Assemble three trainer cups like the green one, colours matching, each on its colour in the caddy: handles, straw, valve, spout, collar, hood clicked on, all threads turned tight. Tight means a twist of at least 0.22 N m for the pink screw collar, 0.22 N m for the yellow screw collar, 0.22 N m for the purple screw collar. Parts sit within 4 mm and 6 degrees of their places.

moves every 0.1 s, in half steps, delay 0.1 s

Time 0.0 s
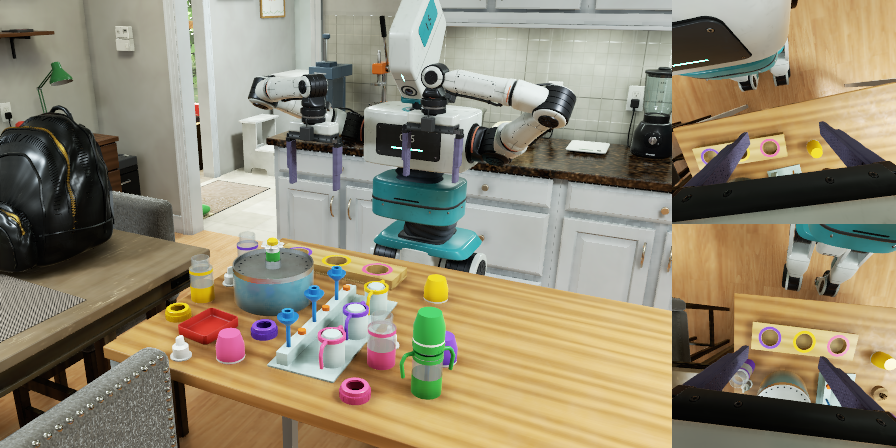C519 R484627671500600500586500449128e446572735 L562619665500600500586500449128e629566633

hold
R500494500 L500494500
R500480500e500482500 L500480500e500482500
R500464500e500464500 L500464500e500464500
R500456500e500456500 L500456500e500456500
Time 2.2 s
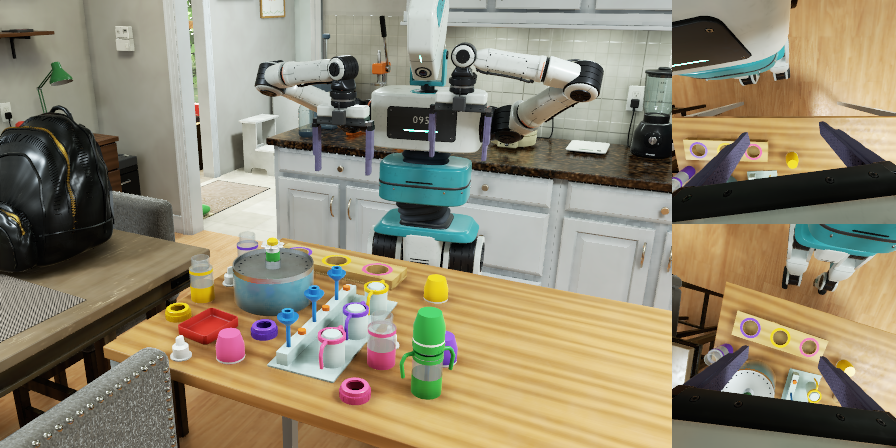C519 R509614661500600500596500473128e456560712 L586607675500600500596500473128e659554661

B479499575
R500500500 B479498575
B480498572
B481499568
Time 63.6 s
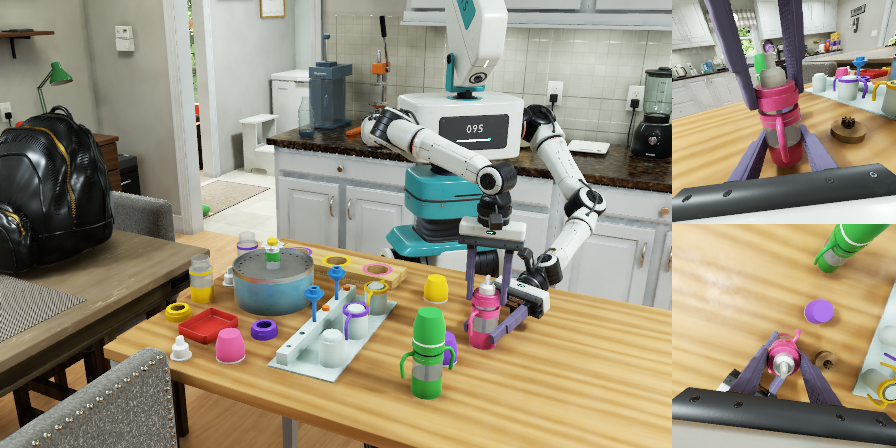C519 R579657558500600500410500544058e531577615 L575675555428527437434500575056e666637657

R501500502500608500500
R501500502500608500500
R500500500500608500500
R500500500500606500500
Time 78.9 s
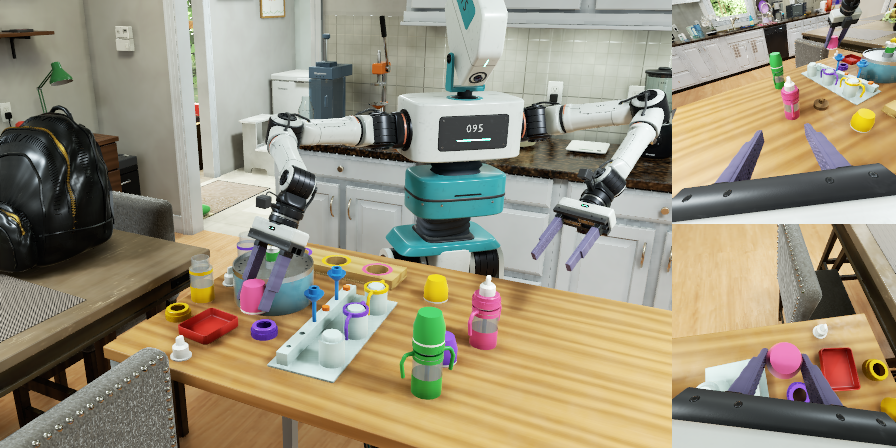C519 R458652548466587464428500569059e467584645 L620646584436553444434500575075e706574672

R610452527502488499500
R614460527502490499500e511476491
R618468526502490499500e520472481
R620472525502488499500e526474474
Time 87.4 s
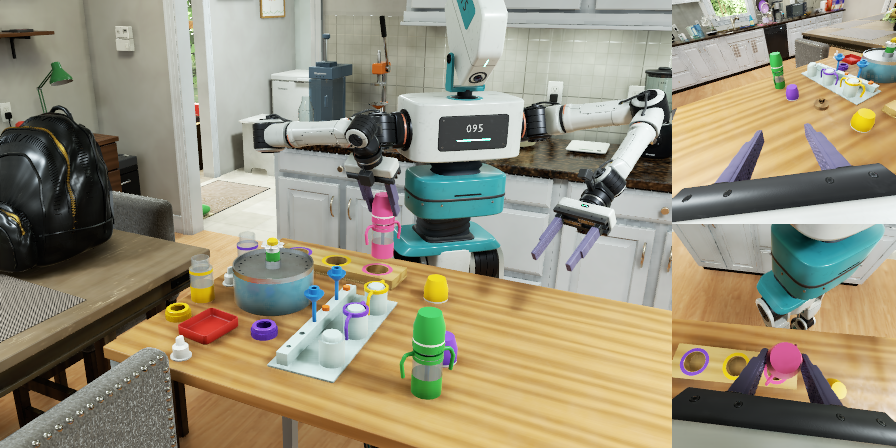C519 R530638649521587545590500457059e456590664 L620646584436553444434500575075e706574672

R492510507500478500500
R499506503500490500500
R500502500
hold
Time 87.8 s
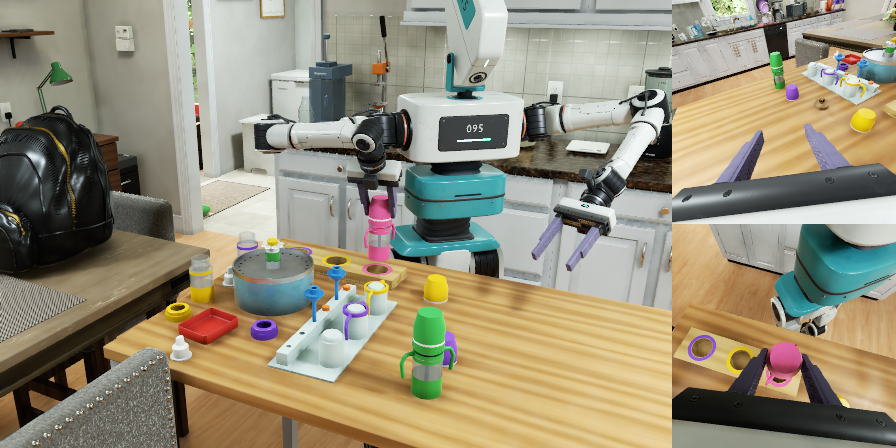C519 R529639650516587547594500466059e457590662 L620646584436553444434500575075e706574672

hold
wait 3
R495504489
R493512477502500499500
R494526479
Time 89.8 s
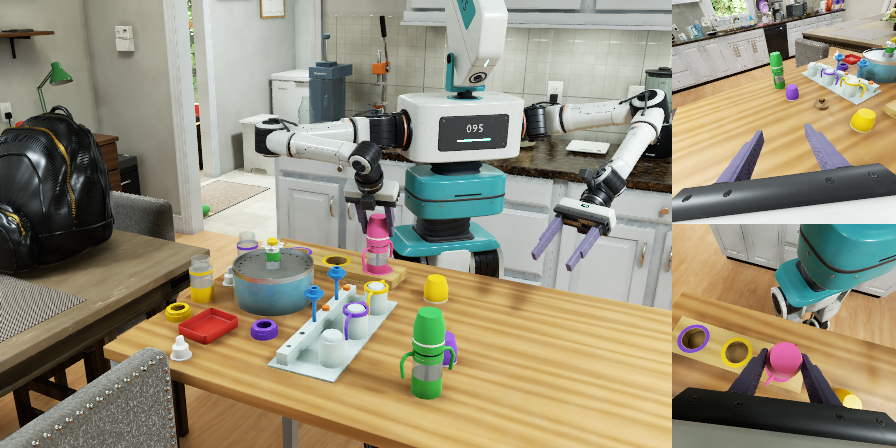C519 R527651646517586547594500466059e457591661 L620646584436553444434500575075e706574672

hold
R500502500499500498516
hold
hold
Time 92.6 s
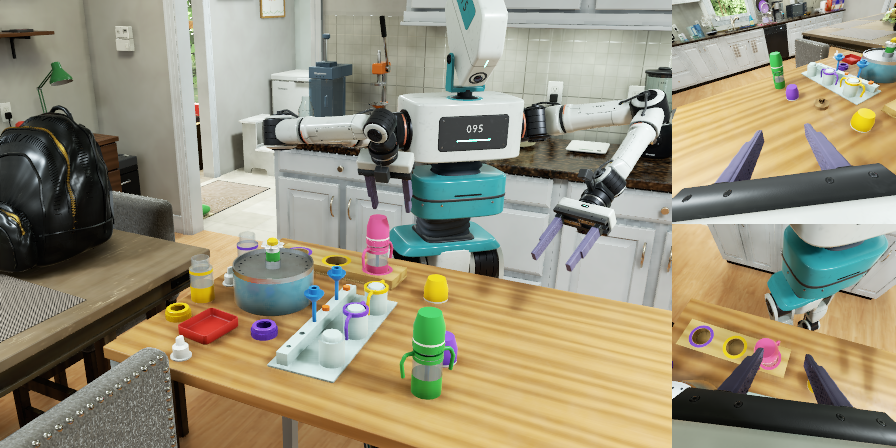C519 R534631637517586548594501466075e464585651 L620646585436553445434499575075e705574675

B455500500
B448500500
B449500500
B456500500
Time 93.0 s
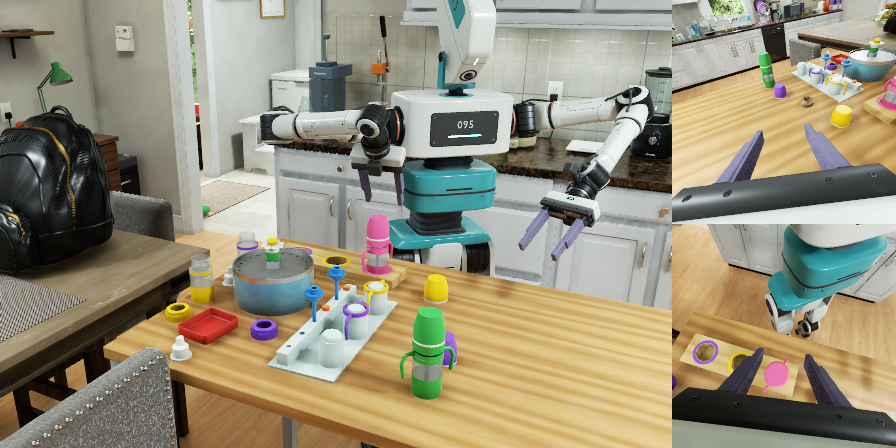C519 R530630657517586547594500466075e459585672 L615646605436553444434500575075e701574695

B469500500
B485500500
hold
hold
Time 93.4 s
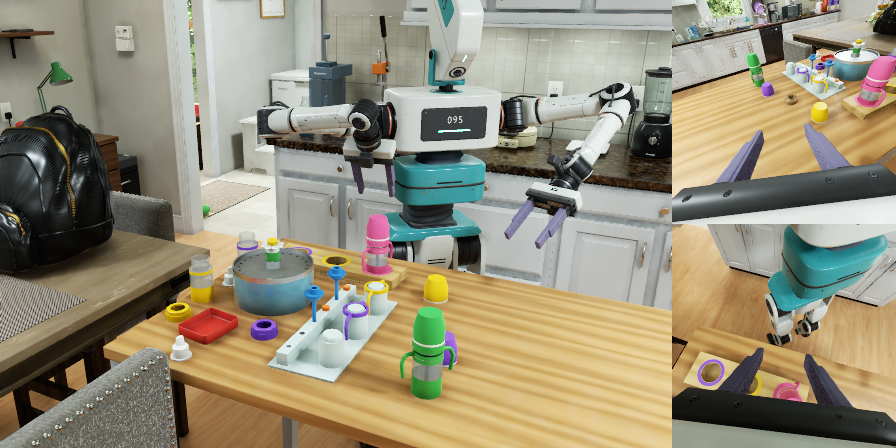C519 R527630669517587547594500466075e457585681 L613646617436553444434500575075e699574704

hold
hold
hold
hold
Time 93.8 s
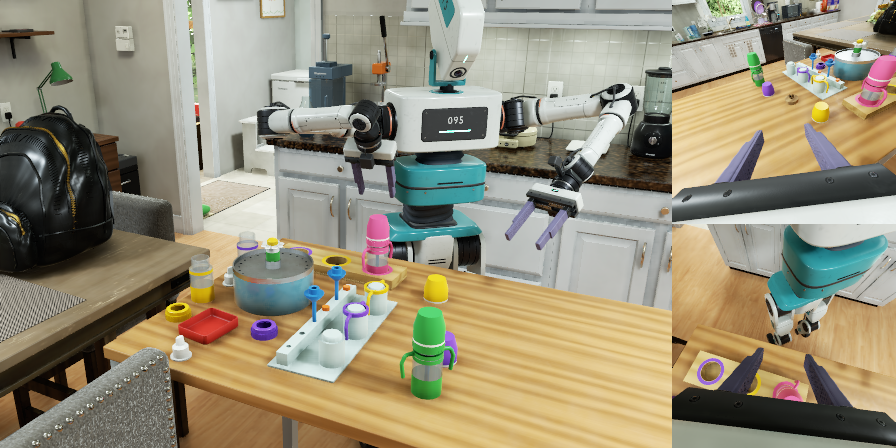C519 R527630668517586547594500466075e457585680 L613646616436553444434500575075e699574704

R498496496500510500503
R491490493498522501500
R470488484496540502500
R448488472494556502500
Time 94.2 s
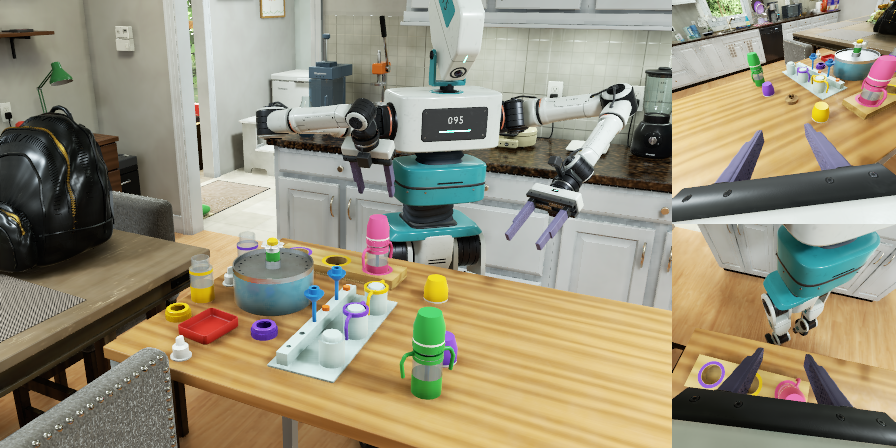C519 R526629666522587544589500455075e453586686 L613646616436553444434500575075e699574704

R424490457493566505500
R408494449495568504500
R397498447496568506500
R391502445497566508500
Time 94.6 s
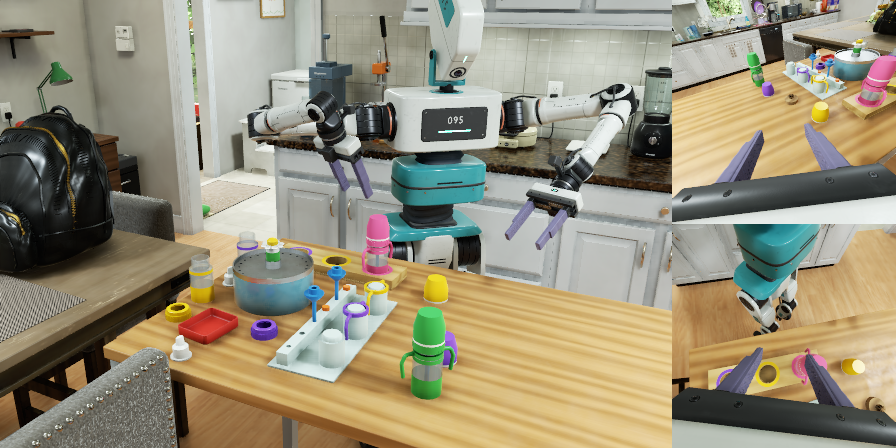C519 R508627657538589525556500417078e446592703 L613646616436553444434500575075e699574704

R389504444497564508500
R389506444499564507500
R389508444499562507500e500512522
R387512444499562509500e499510509
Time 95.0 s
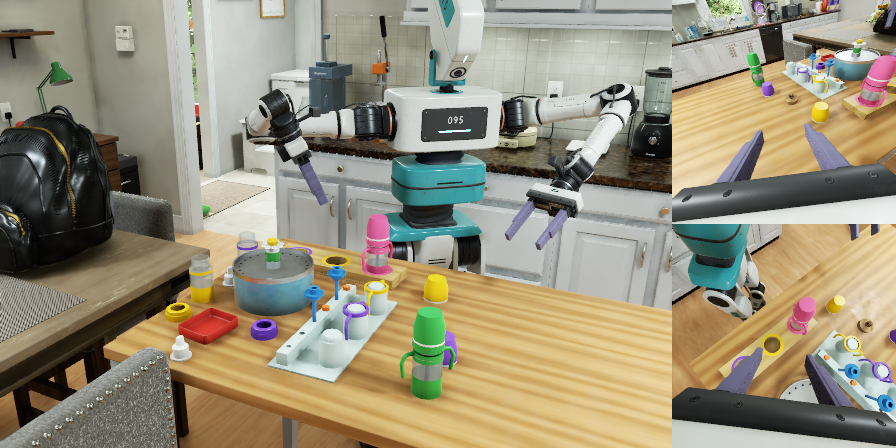C519 R483628645541591504510500400078e445595711 L613646616436553444434500575075e699574704

R384514443501562508500
R384516443501562508500
R387518444502562510500
R387520444502562510500
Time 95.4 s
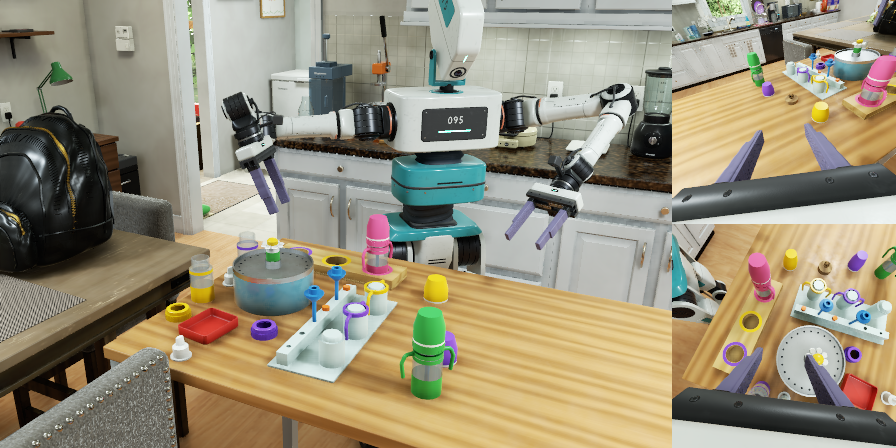C519 R457631633534593487463501407078e445594710 L613646616436553444434500575075e699574704

R385526445503564507500
R385530445503566507500
R390538447504568509500
R399542452506568509500
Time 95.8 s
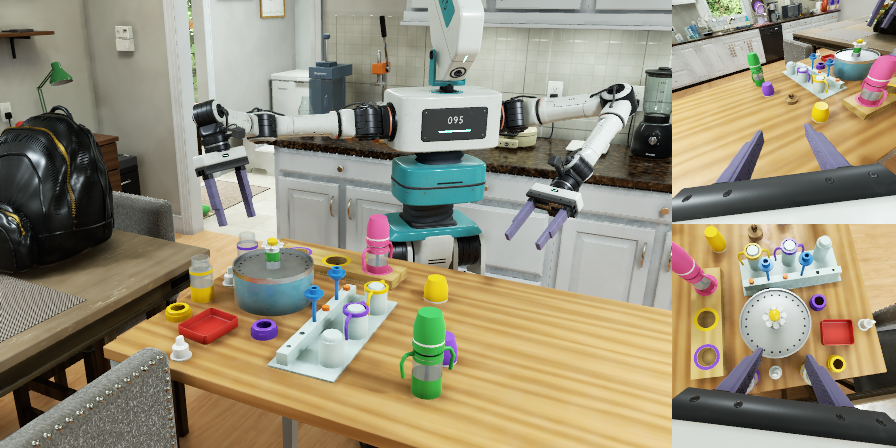C519 R435636623523595478427502432078e446593705 L613646616436553444434500575075e699574704

R418546462505562507500
R441548472504552505500
R467540483502536504500
R487528490502522504500
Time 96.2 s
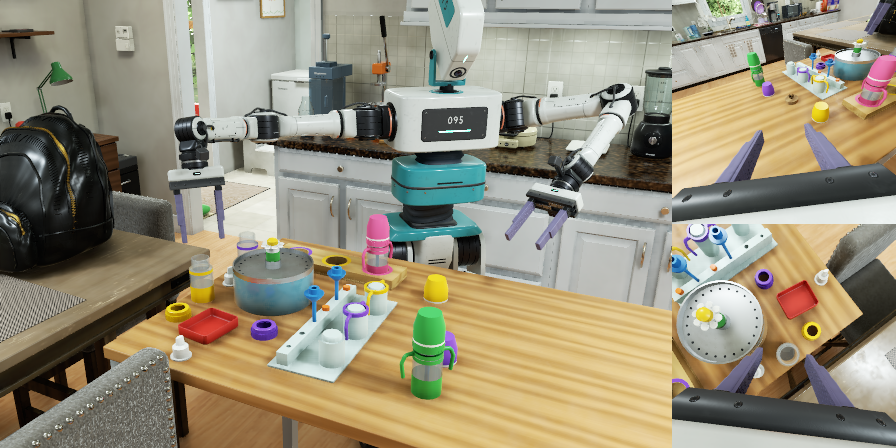C519 R416647615508596475403501475078e448591696 L613646616436553444434500575075e699574704

R497516497501510502500
hold
hold
hold
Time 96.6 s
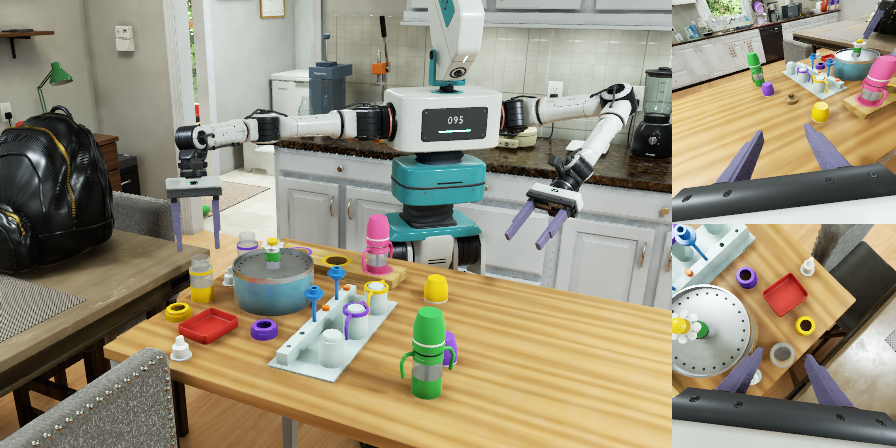C519 R415650614505597475402500482078e448592697 L613646616436553444434500575075e699574704

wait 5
R499500498
hold
hold
hold
R504516498
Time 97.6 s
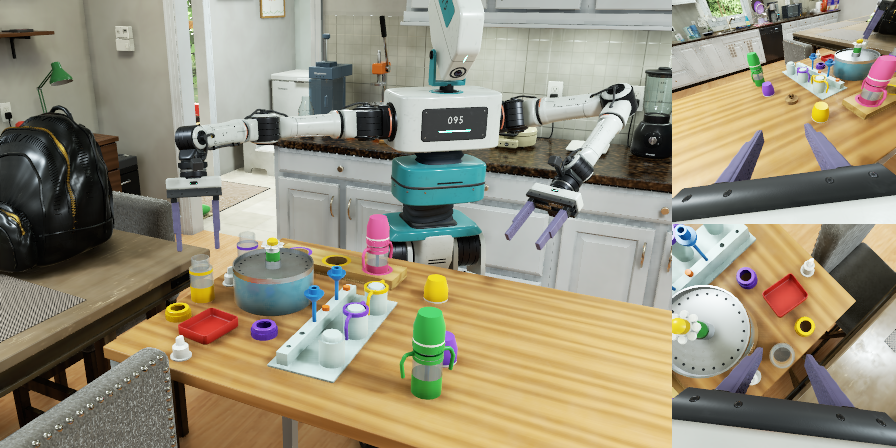C519 R415650614505597474402500482078e449591696 L613646616436553444434500575075e699574704

R505534496
R504550498
R500560500
R498562501
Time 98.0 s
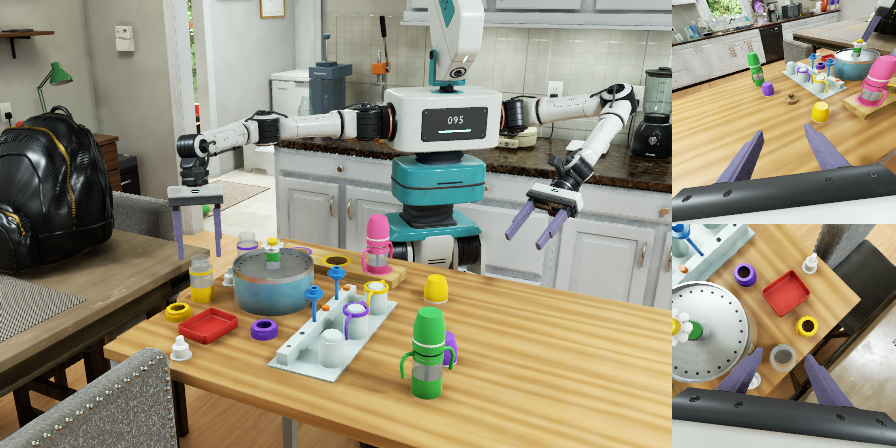C519 R416659613505597475402500482078e448593696 L613646616436553444434500575075e699574704

R500556500
R502538499
R500522500
R500510500
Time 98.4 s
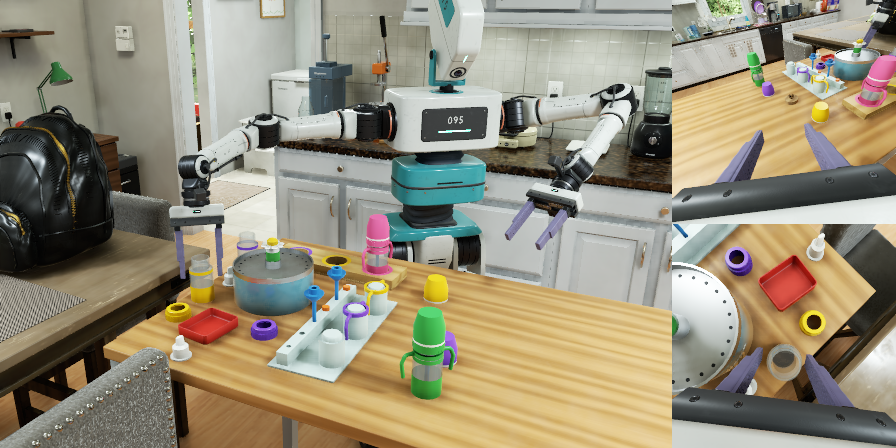C519 R416669613505597475402500482078e449594696 L613646616436553444434500575075e699574704

hold
hold
R498500501501500502471
hold
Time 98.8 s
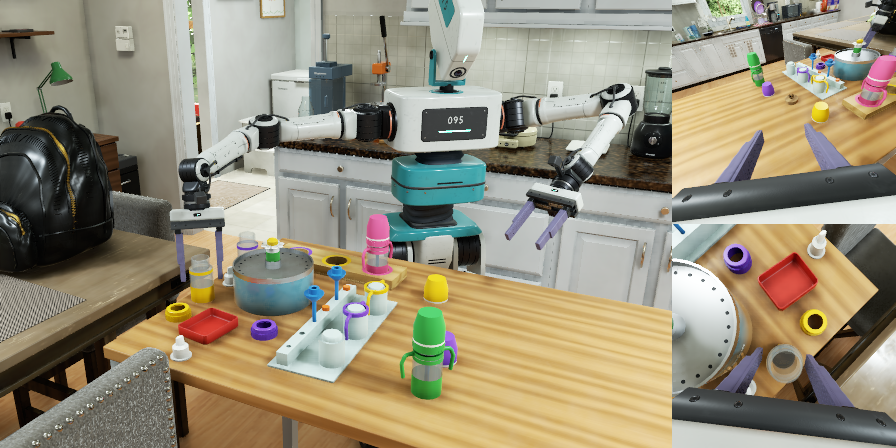C519 R416670614505597475402500482078e449594696 L613646616436553444434500575075e699574704

hold
hold
R502500499
hold
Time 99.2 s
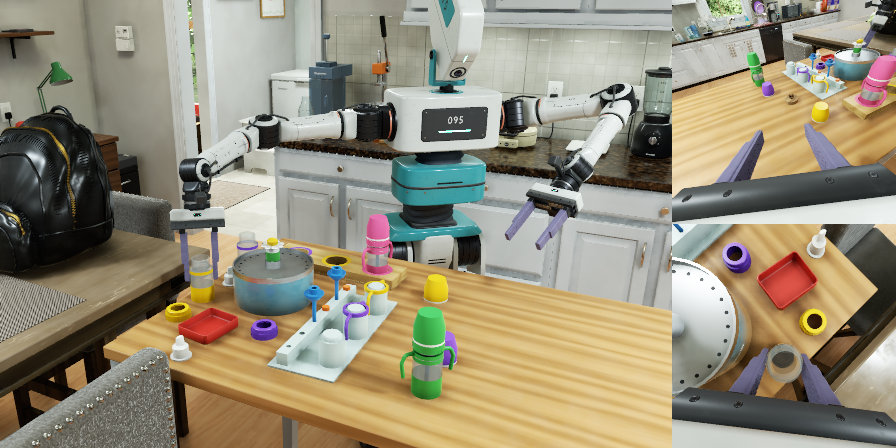C519 R416670614504597475402499482057e449594696 L613646616436553444434500575075e699574704

hold
R500500500500500500490
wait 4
R500482500
R500462500
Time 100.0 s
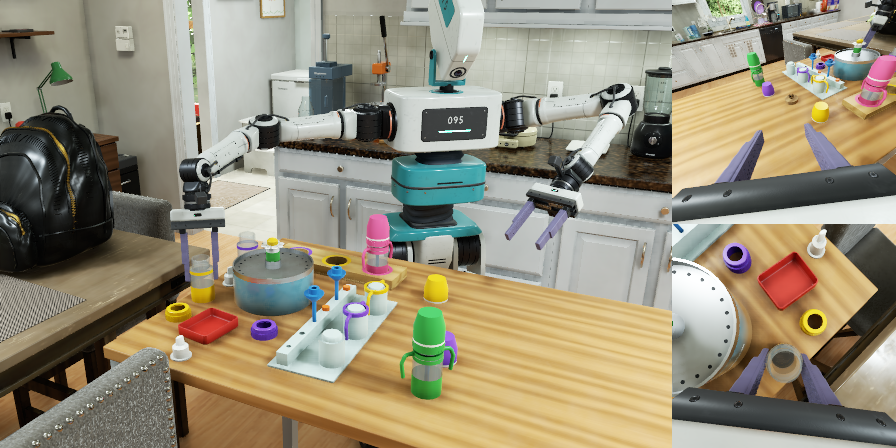C519 R416669613504597475402500482056e449594696 L613646616436553444434500575075e699574704

R500444500
R502432499
R509422496
R519416488
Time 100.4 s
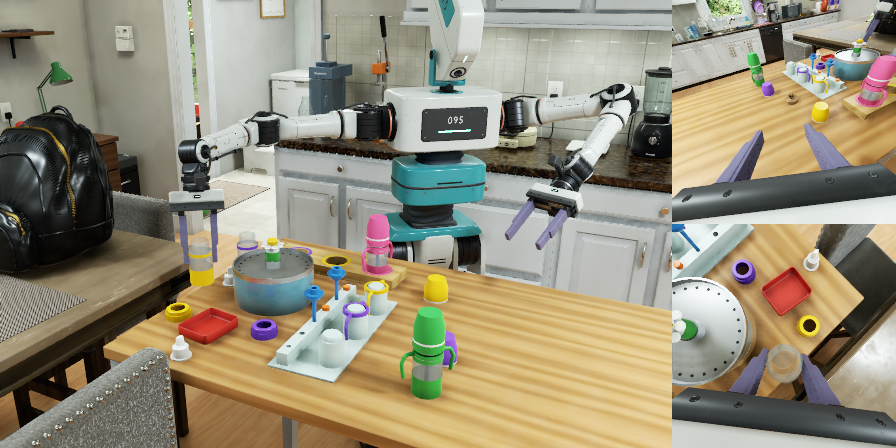C519 R417654613504597475402500482056e448592697 L613646616436553444434500575075e699574704

R544416471
R570422459
R589432453
R597444452
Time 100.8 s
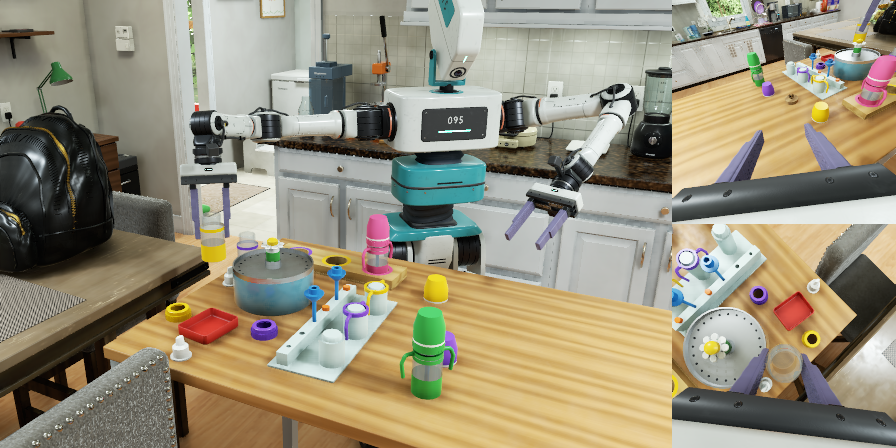C519 R431637605504597475402499482056e451590691 L613646616436553444434500575075e699574704

R604456458
R610464462
R615470469e517486472
R617476474e517484472
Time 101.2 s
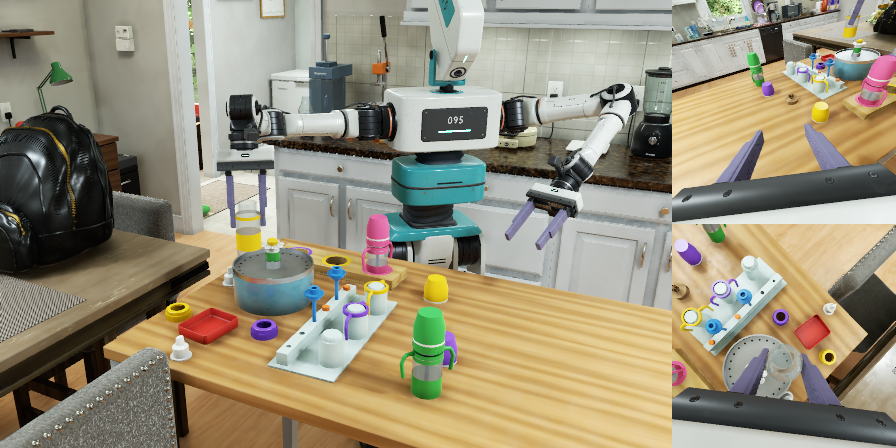C519 R455628597503597475402499482056e454587685 L613646616436553444434500575075e699574704

R620480482
R621486490
R621492496
R621496505
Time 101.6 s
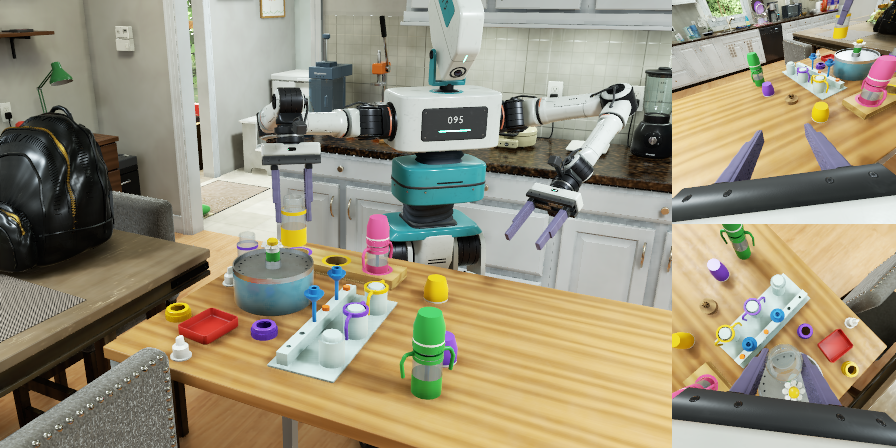C519 R481625594504597475402499482056e458585678 L613646616436553444434500575075e699574704

R620500514
R620504520e522490474
R619508527e521492477
R616512535e521496477
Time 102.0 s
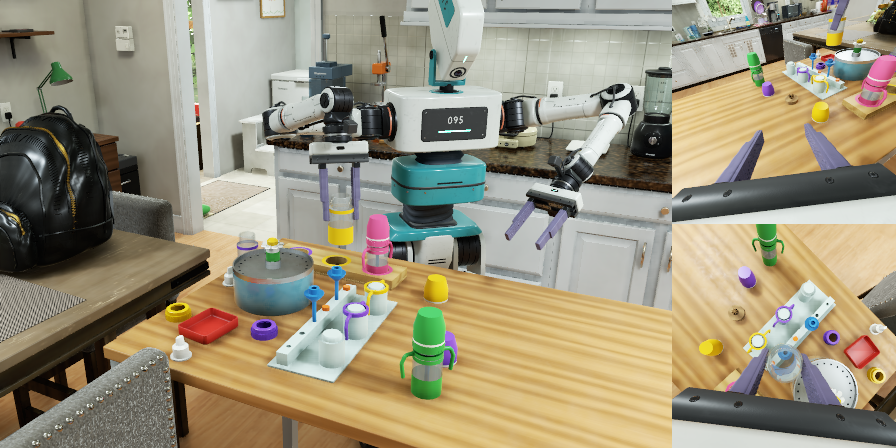C519 R508626598504597474402499482056e463584673 L613646616436553444434500575075e699574704

R610518544e523496476
R607522552e524496475
R605528557
R600534561
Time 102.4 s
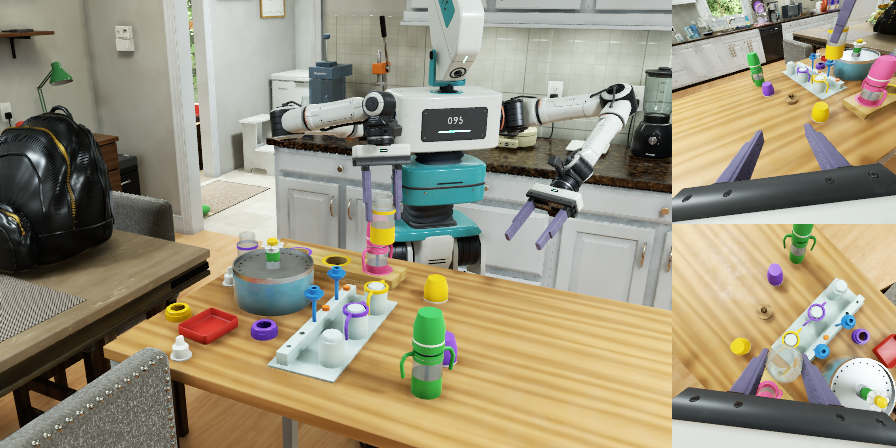C519 R532630609504597474402499482056e469583667 L613646616436553444434500575075e699574704

R593540566
R587544571
R581552573
R575560573e544506469
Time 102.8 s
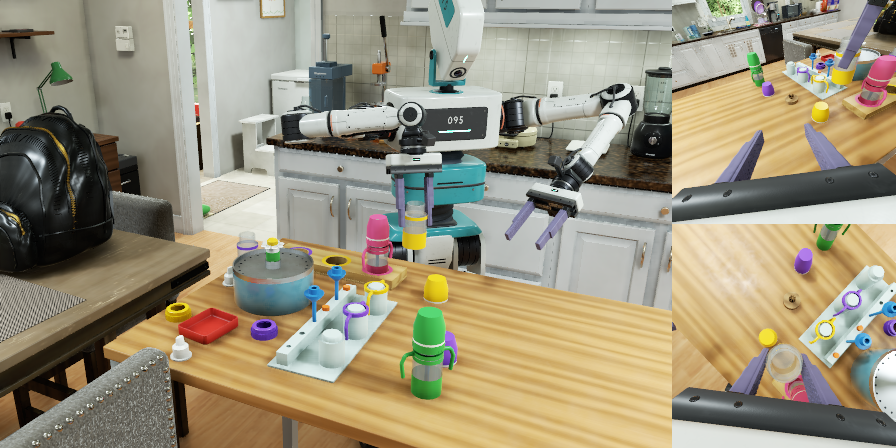C519 R552641625504597474402499482056e477585659 L613646616436553444434500575075e699574704

R565572571e542518470
R557580566e543526472
R540582551e537532479
R524578533
